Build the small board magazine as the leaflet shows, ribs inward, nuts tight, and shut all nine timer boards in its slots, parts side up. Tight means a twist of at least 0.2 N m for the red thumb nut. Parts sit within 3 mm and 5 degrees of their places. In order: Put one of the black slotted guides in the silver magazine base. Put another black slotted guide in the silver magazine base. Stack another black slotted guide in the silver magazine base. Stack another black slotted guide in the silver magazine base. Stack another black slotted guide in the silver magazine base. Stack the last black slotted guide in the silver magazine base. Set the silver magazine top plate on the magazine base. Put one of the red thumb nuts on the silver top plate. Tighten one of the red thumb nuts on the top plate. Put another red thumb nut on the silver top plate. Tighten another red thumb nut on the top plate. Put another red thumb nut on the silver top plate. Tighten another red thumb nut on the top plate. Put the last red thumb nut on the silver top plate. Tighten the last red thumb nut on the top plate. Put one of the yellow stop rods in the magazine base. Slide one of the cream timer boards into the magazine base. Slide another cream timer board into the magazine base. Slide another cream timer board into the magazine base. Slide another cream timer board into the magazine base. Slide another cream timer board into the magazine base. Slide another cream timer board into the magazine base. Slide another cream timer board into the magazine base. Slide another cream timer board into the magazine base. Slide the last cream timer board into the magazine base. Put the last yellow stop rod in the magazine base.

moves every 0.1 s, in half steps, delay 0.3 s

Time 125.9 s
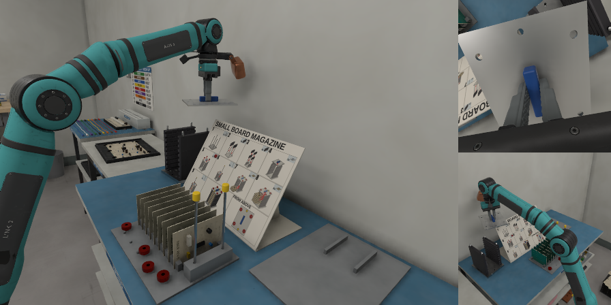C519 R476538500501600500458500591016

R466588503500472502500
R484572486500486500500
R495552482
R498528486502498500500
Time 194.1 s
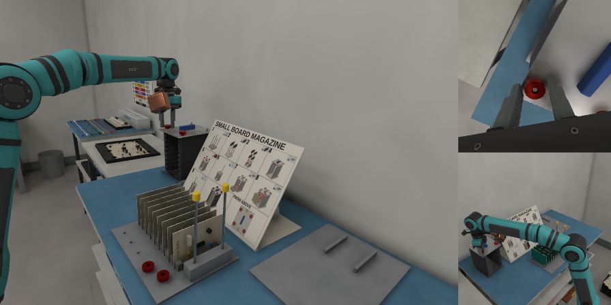C519 R437568515499600500600501507034

R499496496502360498500
R499496496502360498500
R499498496502360500500
R500498498500360500500
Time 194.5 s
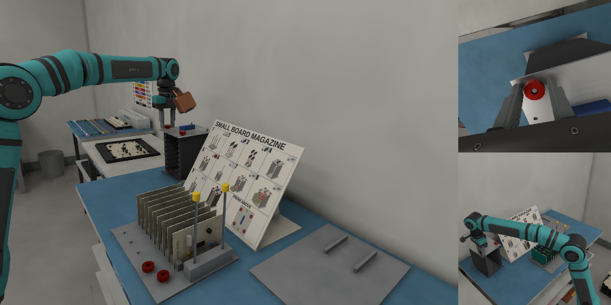C519 R437568515499600500565501576034

R500498498500360500500
R500498498502360500500
R499496496502360500500
R499496496502360500500
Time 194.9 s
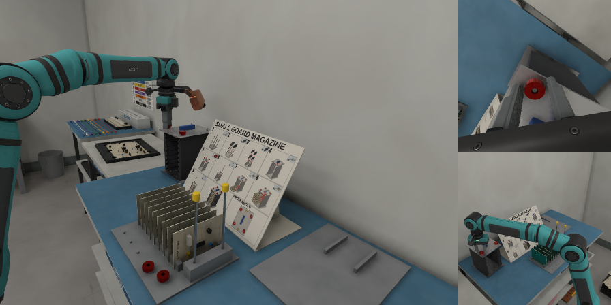C519 R437568515500600499489501599034

R500496498500360500500
R500498498500360500500
R500498498500360502500
R500498498500360502500
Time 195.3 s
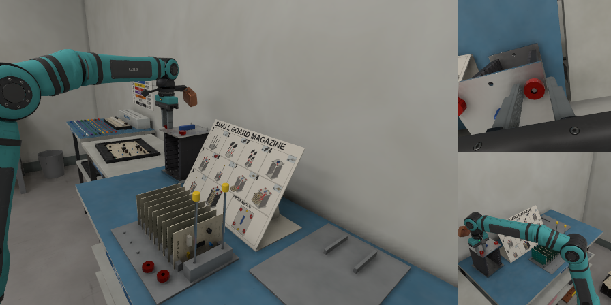C519 R437568515500600500420500561034

R502498498500360502500
R502498498500360500500
R499498496500360500500
R499496496500360500500
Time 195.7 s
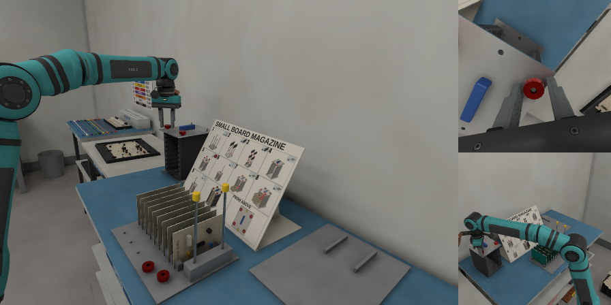C519 R437568515500600500401500484034

R500496498500360502500
R500498498500360502500
R500498498500360500500
R500498498500360500500
